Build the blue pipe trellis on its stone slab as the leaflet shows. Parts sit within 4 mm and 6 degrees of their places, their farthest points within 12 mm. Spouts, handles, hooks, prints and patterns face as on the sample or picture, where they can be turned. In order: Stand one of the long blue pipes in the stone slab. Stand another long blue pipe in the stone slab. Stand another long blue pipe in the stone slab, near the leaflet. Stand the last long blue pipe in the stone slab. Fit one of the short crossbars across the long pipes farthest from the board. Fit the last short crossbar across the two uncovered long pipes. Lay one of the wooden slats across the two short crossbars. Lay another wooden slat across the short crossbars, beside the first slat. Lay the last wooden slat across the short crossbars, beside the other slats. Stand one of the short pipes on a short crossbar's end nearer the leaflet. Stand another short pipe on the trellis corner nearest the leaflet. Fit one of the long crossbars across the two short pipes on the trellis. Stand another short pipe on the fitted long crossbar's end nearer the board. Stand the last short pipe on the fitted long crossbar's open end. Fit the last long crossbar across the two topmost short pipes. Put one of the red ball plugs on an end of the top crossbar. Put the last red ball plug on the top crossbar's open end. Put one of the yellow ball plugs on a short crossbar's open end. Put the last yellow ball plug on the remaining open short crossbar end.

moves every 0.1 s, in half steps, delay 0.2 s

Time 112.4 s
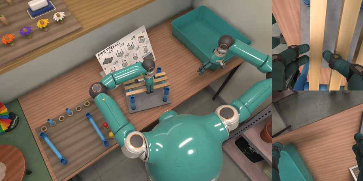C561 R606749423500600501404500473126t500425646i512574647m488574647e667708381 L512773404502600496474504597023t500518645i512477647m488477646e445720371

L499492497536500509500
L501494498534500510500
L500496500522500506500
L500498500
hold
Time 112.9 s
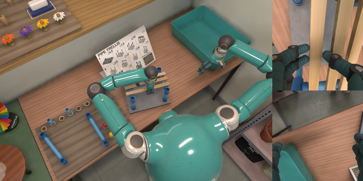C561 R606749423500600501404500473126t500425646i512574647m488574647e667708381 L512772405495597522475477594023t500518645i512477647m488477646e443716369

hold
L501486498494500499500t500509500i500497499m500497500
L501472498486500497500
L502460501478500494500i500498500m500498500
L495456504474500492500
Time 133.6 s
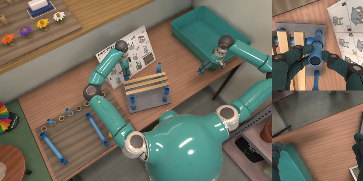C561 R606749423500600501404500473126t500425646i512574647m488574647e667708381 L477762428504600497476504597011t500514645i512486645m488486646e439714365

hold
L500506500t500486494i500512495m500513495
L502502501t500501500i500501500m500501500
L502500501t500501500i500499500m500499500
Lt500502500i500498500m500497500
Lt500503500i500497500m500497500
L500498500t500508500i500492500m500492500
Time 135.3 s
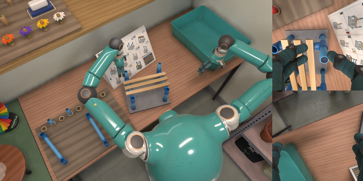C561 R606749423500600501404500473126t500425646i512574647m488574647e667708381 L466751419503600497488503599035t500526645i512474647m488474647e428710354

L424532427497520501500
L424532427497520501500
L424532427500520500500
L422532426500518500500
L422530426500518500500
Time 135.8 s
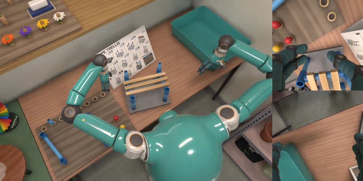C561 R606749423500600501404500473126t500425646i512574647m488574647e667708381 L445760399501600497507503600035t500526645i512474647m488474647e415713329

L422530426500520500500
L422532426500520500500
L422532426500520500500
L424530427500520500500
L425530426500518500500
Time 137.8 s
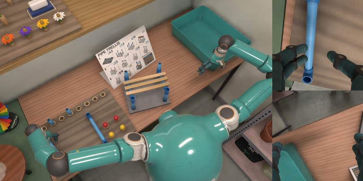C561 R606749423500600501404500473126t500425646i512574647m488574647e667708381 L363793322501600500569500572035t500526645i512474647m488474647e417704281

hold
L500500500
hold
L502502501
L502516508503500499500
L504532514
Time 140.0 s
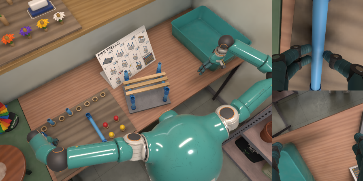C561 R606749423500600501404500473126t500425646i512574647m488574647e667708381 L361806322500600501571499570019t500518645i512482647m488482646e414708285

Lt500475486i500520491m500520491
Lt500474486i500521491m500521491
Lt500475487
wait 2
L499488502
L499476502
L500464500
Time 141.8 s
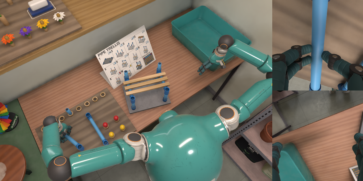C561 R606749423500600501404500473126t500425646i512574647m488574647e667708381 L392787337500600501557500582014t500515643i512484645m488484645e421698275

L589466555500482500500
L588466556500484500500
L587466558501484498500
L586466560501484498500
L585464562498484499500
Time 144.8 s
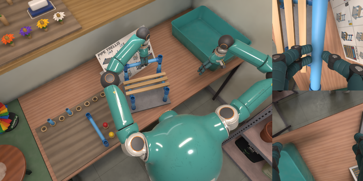C561 R606749423500600501404500473126t500425646i512574647m488574647e667708381 L504746436500600500474500597014t500515643i512484645m488484645e462702376

hold
L499504497
L500508496
L500508496
L502508497501502498500
L502512497
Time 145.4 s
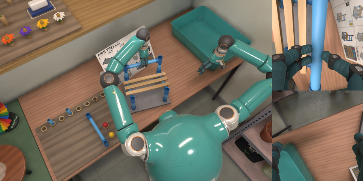C561 R606749423500600501404500473126t500425646i512574647m488574647e667708381 L504747435500600500474500597014t500515643i512484645m488484645e461703376

L501518498500500500500
L501520498
L501518498
hold
L498504499
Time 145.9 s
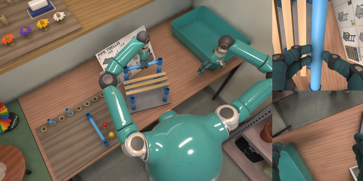C561 R606749423500600501404500473126t500425646i512574647m488574647e667708381 L504751435501600501475500597014t500515643i512484645m488484645e459705376

hold
hold
L498510499
L498518499
L500522500
L500520500
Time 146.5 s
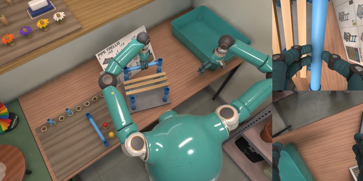C561 R606749423500600501404500473126t500425646i512574647m488574647e667708381 L504753434501600500475500597014t500515643i512484645m488484645e458706376

L501514498
hold
hold
hold
L498506499t500481491i500517493m500516494
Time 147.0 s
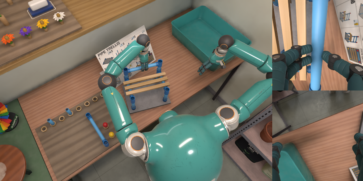C561 R606749423500600501404500473126t500425646i512574647m488574647e667708381 L504755434501600501475499597014t500515643i512484645m488484645e458707376

L498500499t500494497i500506498m500506498
Lt500501500i500499500m500499500
Lt500502500i500498500m500498500
Lt500502500i500497500m500497500
L499498502t500503500i500496500m500496500
L499486502t500507501i500494501m500494501
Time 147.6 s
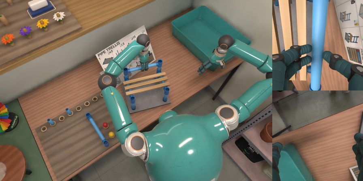C561 R606749423500600501404500473126t500425646i512574647m488574647e667708381 L504755434501600501475500597020t500518644i512481645m488481645e458707376

L500470500
L500454500t500505502
L497448496t500503501i500498500
L488458477m500499500
L471474454i500499500
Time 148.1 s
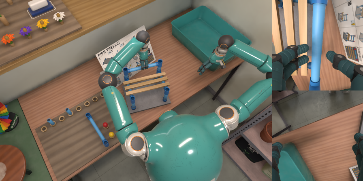C561 R606749423500600501404500473126t500425646i512574647m488574647e667708381 L504746434501600501475500597033t500525645i512476646m488476646e459703375

L454496431
L445516418
L442526415
L441528416
L435528420m500499500
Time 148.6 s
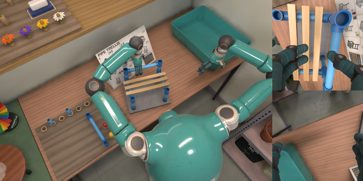C561 R606749423500600501404500473126t500425646i512574647m488574647e667708381 L492746416500600502475499597034t500526645i512475646m488475646e440702363

L432528425
L428530427
L426530431497500498500
L422530435e451506408
L417532439
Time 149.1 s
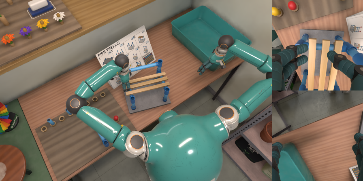C561 R606749423500600501404500473126t500425646i512574647m488574647e667708381 L473754396501600501475499597034t500526645i512475646m488474646e421706341

L414532445
L411534450
L410530456
L409530462
L403532468
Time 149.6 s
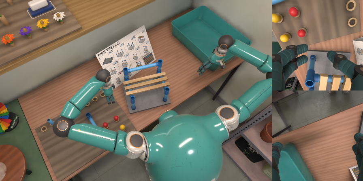C561 R606749423500600501404500473126t500425646i512574647m488574647e667708381 L449763381501600501475500597034t500526645i512475646m488474646e413707315

L401532472499500502500
L400532478
L400530485
L400530490
L400530494
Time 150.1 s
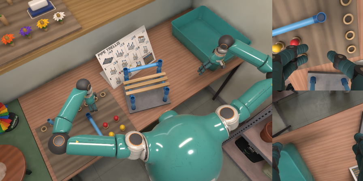C561 R606749423500600501404500473126t500425646i512574647m488574647e667708381 L422771375501600500475500597034t500526645i512475646m488474646e412708300

L399530500
L399530505499500502500
L398528509
L401526513e498518540
L413522513e497514542
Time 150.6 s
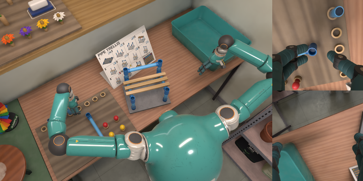C561 R606749423500600501404500473126t500425646i512574647m488574647e667708381 L394779375501600500474500597034t500526645i512475646m488474646e411712303

L429518513
L448514510499500502500
L465510505
L482504504
hold
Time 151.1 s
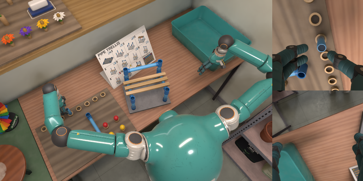C561 R606749423500600501404500473126t500425646i512574647m488574647e667708381 L377784378501600499475501597034t500526645i512475646m488474646e410716312

hold
hold
L507516508502500501500
L514532515504500500500
L512546511
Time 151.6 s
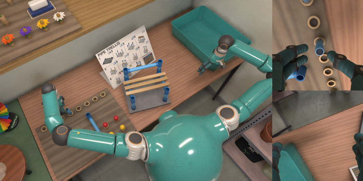C561 R606749423500600501404500473126t500425646i512574647m488574647e667708381 L377785379500600500474500597034t500526645i512475646m488474646e410716313

L503550504
L500542500
L500528500
L500514500
L500506500
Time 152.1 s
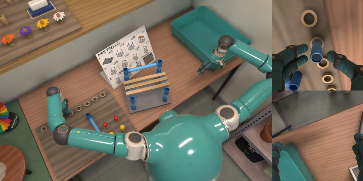C561 R606749423500600501404500473126t500425646i512574647m488574647e667708381 L378796381500600501474499597034t500526645i512475646m488474646e410720314

hold
hold
Lt500496500i500503500m500503500
Lt500488500i500511500m500511500
Li500511500m500511500
Li500511500m500511500
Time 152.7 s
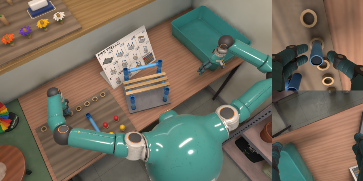C561 R606749423500600501404500473126t500425646i512574647m488574647e667708381 L378797381500600501474499597031t500524645i512476646m488476646e410720315

Lt500498500i500505500m500505500
Lt500494498i500503499m500503499
Lt500482492i500510495m500511495
Lt500472485i500518491m500519491
Lt500472484i500521490m500521490
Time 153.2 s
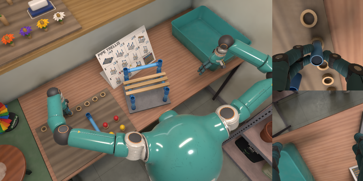C561 R606749423500600501404500473126t500425646i512574647m488574647e667708381 L378797381500600501474499597015t500516646i512485647m488484647e410720314

Lt500472484i500522490m500523489
hold
hold
L500488500
L500474500
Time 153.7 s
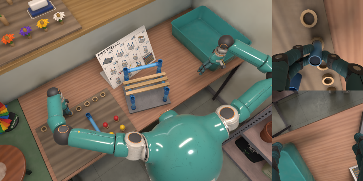C561 R606749423500600501404500473126t500425646i512574647m488574647e667708381 L378797381500600501474499597011t500514644i512486646m488485646e410720314

L500464500
L502458501
L508444502
L519434504
L544434504
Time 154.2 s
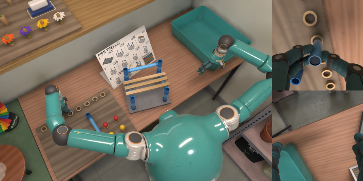C561 R606749423500600501404500473126t500425646i512574647m488574647e667708381 L379787381500600501474499597011t500514644i512486646m488485646e410717313

L570438507
L584444510
L589452513
L591456517
L592458520
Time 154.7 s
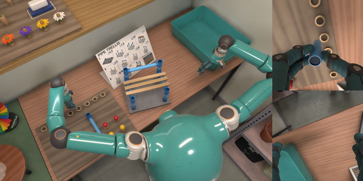C561 R606749423500600501404500473126t500425646i512574647m488574647e667708381 L397770383500600501475498597011t500514644i512486646m488485646e411711308

L592456524e504484521
L590456528498502499500
L588456531
L589460534
L587454537
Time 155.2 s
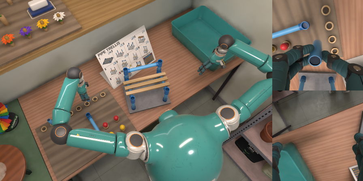C561 R606749423500600500404500473126t500425646i512574647m488574647e667707381 L422759389499600501475499597011t500514644i512486646m488485646e412708315

L583454540
L583456544e523482566
L581456548
L579456551
L577452555
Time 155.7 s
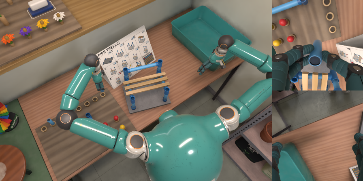C561 R606750423500600500404500473126t500425646i512574647m488574647e667708381 L445747400500600500476500597011t500514644i512486646m488485646e418704332

L573456557
L571456561
L570458563e565468569
L567462565e571460561
L558470560502500501500
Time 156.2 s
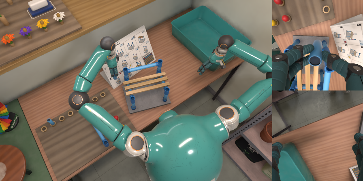C561 R606749423500600501404500473126t500425646i512574647m488574647e667708381 L465734416500600500476501597011t500514644i512486646m488485646e432698352

L548484550
L533496535
L521508523
L509510512
hold
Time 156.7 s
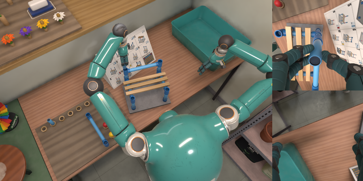C561 R606749423500600501404500473126t500425646i512574647m488574647e667708381 L477731428500600500476500597011t500514644i512486646m488485646e446695363

L500500500
Lt500473485i500523489m500524488
hold
L497506498497502498500
L494512499491502495500
L496518500
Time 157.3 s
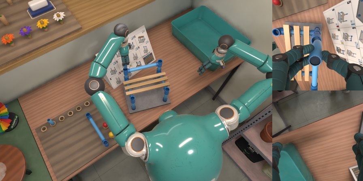C561 R606749423500600501404500473126t500425646i512574647m488574647e667708381 L477732428501600499476501597011t500514644i512486646m488485646e446695364

L498520499
L500524500
L500526500
L500518500
hold
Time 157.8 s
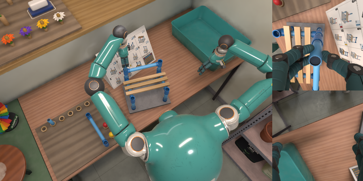C561 R606749423500600501404500473126t500425646i512574647m488574647e667708381 L477737428502600497477504597011t500514644i512486646m488485646e445698364

hold
hold
L499512502
L499518502
L497522501
L497520501
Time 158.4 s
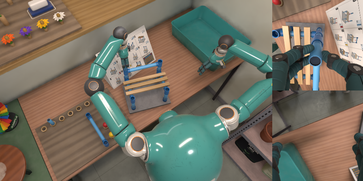C561 R606749423500600501404500473126t500425646i512574647m488574647e667708381 L477739428502600496477504597011t500514644i512486646m488485646e444699365

L499514502
hold
hold
hold
L500506500t500486494i500512495m500512495
L500500500t500501500i500501500m500501500
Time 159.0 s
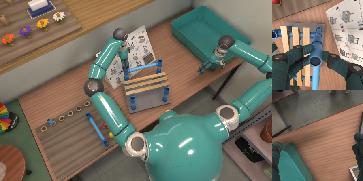C561 R606749423500600501404500473126t500425646i512574647m488574647e667708381 L477740428502600496476504597011t500514645i512486646m488485646e444700364

Lt500501500i500499500m500499500
L500500500t500502500i500497500m500498500
Lt500503500i500496500m500497500
L500498500t500508500i500491500m500492500
L500486500t500510500i500491500m500491500
L502470501t500507500i500494500m500494500
